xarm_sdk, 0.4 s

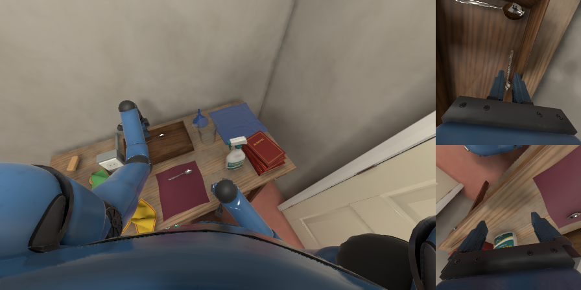R 315 -1 88, 31 0 -95, 0 100 0, 94. L 598 506 90, 9 5 -99, 84 53 10, 20. Base. Camera 100 8 790, 55 7 -83, 12 -99 0
right.set_servo_cartesian([315.3, -0.6, 88.0, 179.8, 18.2, 179.9])
right.set_gripper_position(850)
left.set_servo_cartesian([598.0, 505.8, 89.7, 174.1, 0.4, 122.2])
left.set_gripper_position(183)
base.move(0.0, 0.0, 0.0)

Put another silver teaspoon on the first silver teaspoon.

right.set_servo_cartesian([315.5, -0.4, 87.9, 179.8, 18.1, 179.9])
left.set_servo_cartesian([598.6, 507.3, 83.2, 173.7, 0.6, 122.7])
left.set_gripper_position(120)
base.move(0.0, -0.1, 0.0)
